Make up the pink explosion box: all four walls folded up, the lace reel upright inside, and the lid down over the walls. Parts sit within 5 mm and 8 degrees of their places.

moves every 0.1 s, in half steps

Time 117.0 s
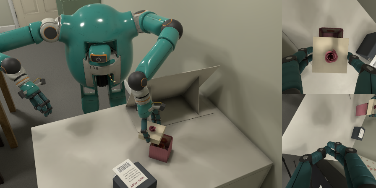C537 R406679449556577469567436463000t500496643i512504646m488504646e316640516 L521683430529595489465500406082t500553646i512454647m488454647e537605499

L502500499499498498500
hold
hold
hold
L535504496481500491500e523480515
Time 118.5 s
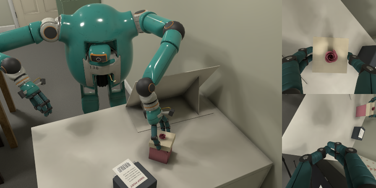C537 R406679449556577469567436463000t500496643i512504646m488504646e316640516 L531688424534592481465493406082t500553646i512454647m488454647e539607500

L502512496518500508500
L500514500513502506500
L501518502509500504500
L500520500
L500518500
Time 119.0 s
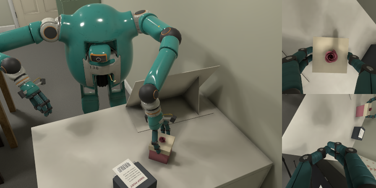C537 R406679449556577469567436463000t500496643i512504646m488504646e316640516 L531692424530595490465501406083t500553646i512454647m488454647e536613497

L500510500
L500504500
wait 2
L500504500t500495500i500504500m500504500
Lt500499500i500501500m500501500
Lt500501500i500499500m500499500
L500502500t500502500i500497500m500497500
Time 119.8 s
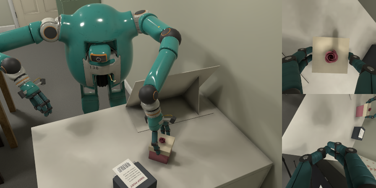C537 R406679449556577469567436463000t500496643i512504646m488504646e316640516 L531693424530595489466500406086t500556645i512452647m488452647e536614497

Lt500503500i500496500m500496500
L500498500t500507500i500491500m500491500
L500494500t500511500i500485500m500485500
L500486500t500508500
L502466499t500503500
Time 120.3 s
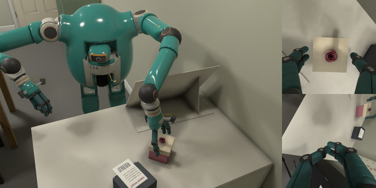C537 R406679449556577469567436463000t500496643i512504646m488504646e316640516 L531691424530595489465500406112t500566645i512437647m488437647e536613497

L502442499
L502424499
L498416501
L492418514
L486426527
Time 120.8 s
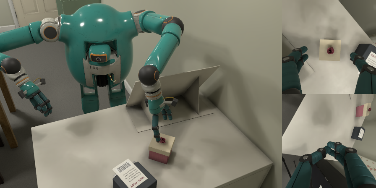C537 R406679449556577469567436463000t500496643i512504646m488504646e316640516 L530671426530595489466500406112t500566645i512436647m488436647e538603500

L479442540
L477458544
L484478528
L494492510
L500500500
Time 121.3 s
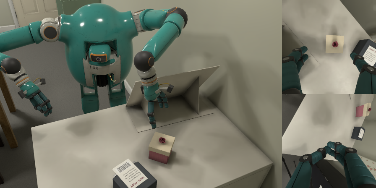C537 R406679449556577469567436463000t500496643i512504646m488504646e316640516 L526663433530595489466500406112t500566645i512436647m488436647e541595505

hold
L500500500500502500500
hold
hold
hold
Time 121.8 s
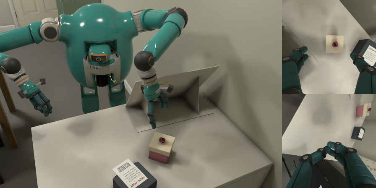C537 R406679449556577469567436463000t500496643i512504646m488504646e316640516 L526663433530595489465500406112t500566645i512436647m488436647e541594505

hold
hold
hold
hold
hold
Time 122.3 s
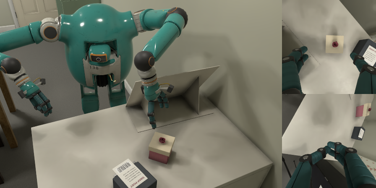C537 R406679449556577469567436463000t500496643i512504646m488504646e316640516 L526663433530595489465500406112t500566645i512436647m488436647e541595505

hold
hold
hold
hold
hold
hold
hold
hold
hold
hold
hold
hold
hold
hold
hold
hold
hold
hold
hold
hold
hold
hold
hold
hold
hold
hold
hold
hold
hold
hold
hold
hold
hold
hold
hold
Ri500499499
hold
Ri500499500
hold
hold
hold
hold
hold
hold
hold
hold
hold
hold
hold
hold
hold
hold
hold
hold
hold
hold
hold
hold
hold
Ri500498499
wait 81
done
